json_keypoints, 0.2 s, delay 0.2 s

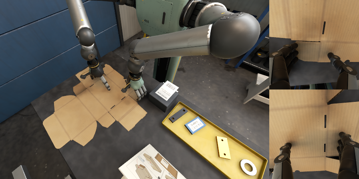R 521 -101 17, 0 0 -100, -3 -100 0, 126, tips 0 -76 145, 23 76 146, 0 76 146, -23 76 146. L 433 115 24, 0 -10 -99, -3 -99 10, 84, tips 0 48 145, 23 -53 146, 0 -53 146, -23 -55 146. Base. Camera 708 421 632, -38 -42 -82, -69 72 -5
{"right": {"points": [521.3, -100.5, 136.6, 523.1, -27.5, 16.6, 519.4, -173.5, 16.6], "thumb": [0.0, -75.6, 144.7], "index": [23.0, 76.0, 145.6], "middle": [0.0, 75.8, 145.8], "ring": [-23.0, 75.8, 145.8]}, "left": {"points": [432.8, 127.6, 142.9, 431.9, 63.7, 28.8, 434.6, 166.9, 18.2], "thumb": [0.0, 48.5, 144.9], "index": [23.0, -52.9, 146.2], "middle": [0.0, -53.0, 146.2], "ring": [-23.0, -54.6, 146.4]}, "base": [0.0, 0.0, 0.000]}

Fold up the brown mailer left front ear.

{"right": {"points": [521.3, -98.6, 127.0, 522.9, -29.7, 6.7, 518.3, -168.3, 7.2], "thumb": [0.0, -74.4, 145.3], "index": [23.0, 68.9, 148.6], "middle": [0.0, 70.8, 147.8], "ring": [-23.0, 70.8, 148.0]}, "left": {"points": [434.2, 127.1, 144.2, 433.3, 67.5, 31.1, 435.8, 154.6, 19.4], "thumb": [0.0, 49.6, 144.9], "index": [23.0, -43.0, 147.3], "middle": [0.0, -42.1, 147.4], "ring": [-23.0, -41.5, 147.4]}, "base": [0.1, 0.1, 0.000]}
